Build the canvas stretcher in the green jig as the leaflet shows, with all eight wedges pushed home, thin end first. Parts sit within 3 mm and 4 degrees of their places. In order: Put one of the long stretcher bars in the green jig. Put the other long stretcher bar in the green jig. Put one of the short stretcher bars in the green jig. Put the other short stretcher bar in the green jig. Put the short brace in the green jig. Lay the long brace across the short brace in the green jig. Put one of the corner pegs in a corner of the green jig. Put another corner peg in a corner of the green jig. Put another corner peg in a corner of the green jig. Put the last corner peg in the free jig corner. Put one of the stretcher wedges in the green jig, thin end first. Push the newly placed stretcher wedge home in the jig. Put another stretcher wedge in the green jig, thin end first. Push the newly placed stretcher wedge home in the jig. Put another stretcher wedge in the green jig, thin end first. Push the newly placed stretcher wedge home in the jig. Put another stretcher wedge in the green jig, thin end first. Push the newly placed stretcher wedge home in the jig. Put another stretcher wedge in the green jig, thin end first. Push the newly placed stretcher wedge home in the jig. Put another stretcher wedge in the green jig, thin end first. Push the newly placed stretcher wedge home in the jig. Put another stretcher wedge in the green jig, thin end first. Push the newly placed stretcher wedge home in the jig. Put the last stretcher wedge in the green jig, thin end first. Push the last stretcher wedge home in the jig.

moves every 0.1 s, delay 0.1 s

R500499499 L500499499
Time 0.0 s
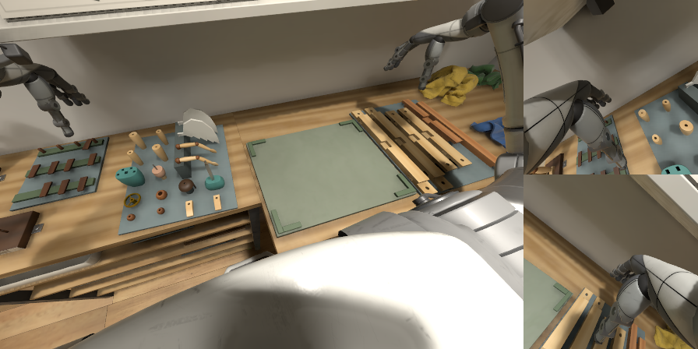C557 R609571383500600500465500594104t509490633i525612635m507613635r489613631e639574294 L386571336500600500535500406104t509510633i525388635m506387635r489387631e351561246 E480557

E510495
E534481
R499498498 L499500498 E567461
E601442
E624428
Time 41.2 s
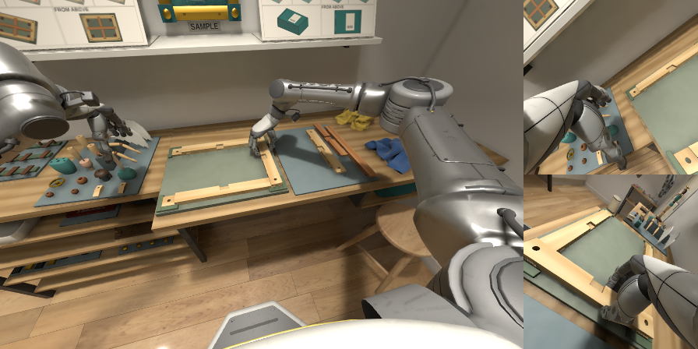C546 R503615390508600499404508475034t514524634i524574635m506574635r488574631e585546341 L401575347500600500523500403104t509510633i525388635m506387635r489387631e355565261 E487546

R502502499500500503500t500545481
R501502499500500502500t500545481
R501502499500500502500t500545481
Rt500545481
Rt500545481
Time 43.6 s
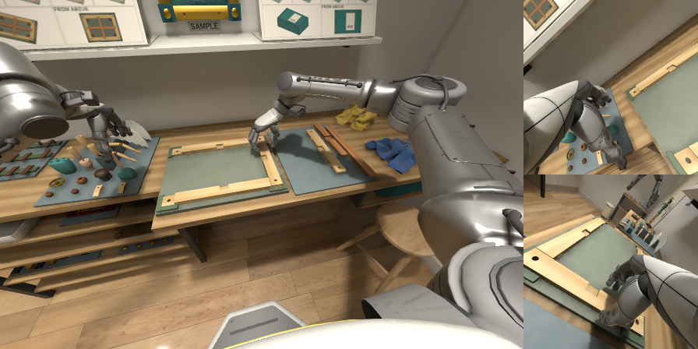C546 R504609391502600498402502480049t513518634i525584636m506583635r488583631e589543339 L401575347500600500523500403104t509510633i525388635m506387635r489387631e355565261 E487546

R527496501500533501500e533480482
R528499500500535501500
R528499500501535500500
R528500500501535500500
R528499500500535500500
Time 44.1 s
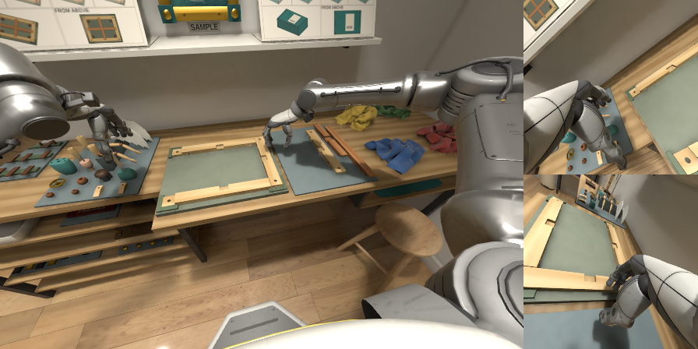C546 R517607391501600498407502536049t513518634i525584636m506583635r488583631e606533330 L401575347500600500523500403104t509510633i525388635m506387635r489387631e355565262 E487546

R527500499500535501500
R527500500501535500500
R528500500501536500500
R528499501500536500500
R527499501500536500500
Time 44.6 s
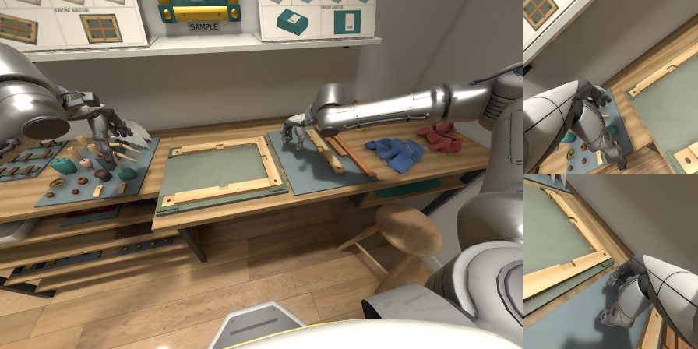C546 R532607392499600499447501584049t513518634i525584636m506583635r488583631e617533322 L401575347500600500523500403104t509510633i525388635m506387635r489387631e355565262 E487546

R527499501500536500500e503502498
R527500500500536499500e498501502
R528499500500535499500e495500504
R528499501500535499500
R528499501500536499500
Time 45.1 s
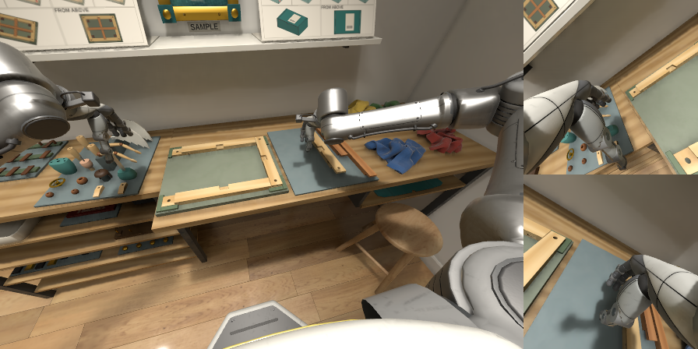C546 R546607393498600500508501600049t513518634i525584636m506583635r488583631e619534320 L401575347500600500523500403104t509510633i525388635m506387635r489387631e355565262 E487546

R527500500499536498500
R527500500499536498500
R527499501499535499500e488500510
R527499500499535499500e486499511
R524499500499534499500e485501512
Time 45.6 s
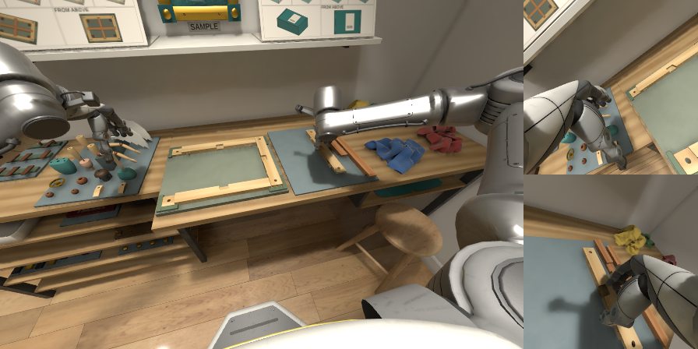C546 R561607393499600501566501575049t513518634i525584636m506583635r488583631e616534323 L401575347500600500523500403104t509510633i525388635m506387635r489387631e355565262 E487546

R520499500499532499500e484503513
R513500500499527499500e485503512
R505500499499522499500
R500504499499516499500
R500509499500510499500
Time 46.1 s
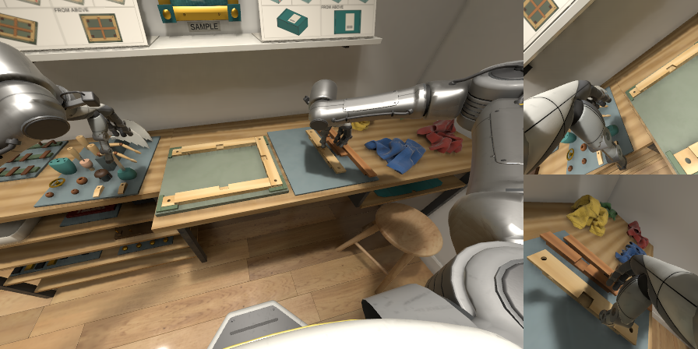C546 R570607394499600500595500531049t513518634i525584636m506583635r488583631e610535327 L401575347500600500523500403104t509510633i525388635m506387635r489387631e355565262 E487546

R500511499
hold
hold
hold
hold
hold
